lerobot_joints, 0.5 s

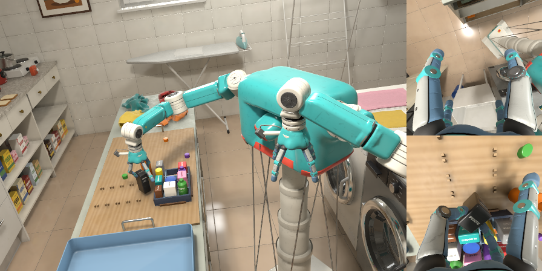R joints 51 57 -46 78 -110 92 17, 521 -411 122, 1 -7 -100, -99 -15 0, 32, tips 0 -23 123, 94 0 110, 0 22 123, -95 0 110. L joints 77 81 -34 120 -62 115 -25, 328 321 422, 0 0 -100, 0 -100 0, 126, tips 0 73 123, 73 0 123, 0 -73 123, -73 0 123. Torso joints 561. Base. Camera 935 913 996, -44 -76 -47, -83 55 -12
{"right_j1.pos": 51.2, "right_j2.pos": 56.7, "right_j3.pos": -46.4, "right_j4.pos": 77.9, "right_j5.pos": -110.3, "right_j6.pos": 91.7, "right_j7.pos": 17.2, "right_grip.pos": 25, "right_thumb_x.pos": 0.0, "right_thumb_y.pos": -23.2, "right_thumb_z.pos": 122.7, "right_index_x.pos": 94.5, "right_index_y.pos": 0.0, "right_index_z.pos": 110.2, "right_middle_x.pos": 0.0, "right_middle_y.pos": 21.9, "right_middle_z.pos": 122.6, "right_ring_x.pos": -95.2, "right_ring_y.pos": 0.0, "right_ring_z.pos": 109.5, "left_j1.pos": 76.6, "left_j2.pos": 80.8, "left_j3.pos": -34.4, "left_j4.pos": 119.5, "left_j5.pos": -61.7, "left_j6.pos": 115.0, "left_j7.pos": -25.0, "left_grip.pos": 100, "left_thumb_x.pos": 0.0, "left_thumb_y.pos": 72.7, "left_thumb_z.pos": 123.1, "left_index_x.pos": 72.8, "left_index_y.pos": 0.0, "left_index_z.pos": 123.1, "left_middle_x.pos": 0.0, "left_middle_y.pos": -72.8, "left_middle_z.pos": 123.1, "left_ring_x.pos": -72.8, "left_ring_y.pos": 0.0, "left_ring_z.pos": 123.1, "t1.pos": 561.1, "forward.pos": 0.0, "left.pos": 0.0, "turn_left.pos": 0.0}

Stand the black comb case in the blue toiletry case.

{"right_j1.pos": 54.7, "right_j2.pos": 65.3, "right_j3.pos": -41.8, "right_j4.pos": 91.9, "right_j5.pos": -102.2, "right_j6.pos": 101.2, "right_j7.pos": 11.1, "right_grip.pos": 13, "right_thumb_x.pos": 0.0, "right_thumb_y.pos": -9.8, "right_thumb_z.pos": 116.5, "right_index_x.pos": 83.0, "right_index_y.pos": 0.0, "right_index_z.pos": 118.5, "right_middle_x.pos": 0.0, "right_middle_y.pos": 3.4, "right_middle_z.pos": 114.0, "right_ring_x.pos": -85.3, "right_ring_y.pos": 0.0, "right_ring_z.pos": 117.1, "left_j1.pos": 76.7, "left_j2.pos": 80.8, "left_j3.pos": -34.4, "left_j4.pos": 119.5, "left_j5.pos": -61.7, "left_j6.pos": 115.0, "left_j7.pos": -25.0, "left_grip.pos": 100, "left_thumb_x.pos": 0.0, "left_thumb_y.pos": 72.7, "left_thumb_z.pos": 123.1, "left_index_x.pos": 72.8, "left_index_y.pos": 0.0, "left_index_z.pos": 123.1, "left_middle_x.pos": 0.0, "left_middle_y.pos": -72.8, "left_middle_z.pos": 123.1, "left_ring_x.pos": -72.8, "left_ring_y.pos": 0.0, "left_ring_z.pos": 123.1, "t1.pos": 560.9, "forward.pos": 0.1, "left.pos": 0.0, "turn_left.pos": 0.0}
